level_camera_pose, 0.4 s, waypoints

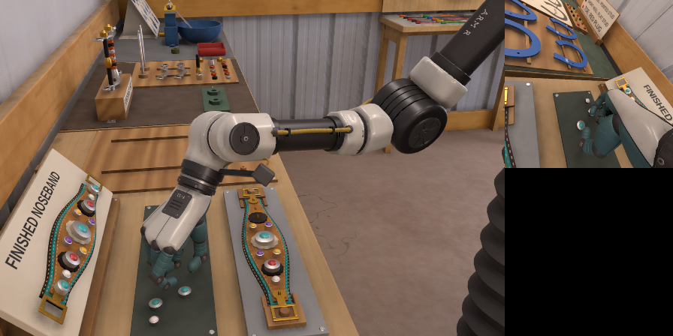R -108 471 552, -2 100 -3, -59 -3 -80, 15, tips 17 26 107, 17 68 108, 6 43 74, -10 40 66, -22 39 59. Base. Camera 498, 0 46 89, 100 0 0
R473618388498600497441497420015t500500500i500500500m500500500r500500500l500500500 B500500500

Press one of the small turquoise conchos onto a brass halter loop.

R473623388498600498440497420015m500500499l500499500 B500500499
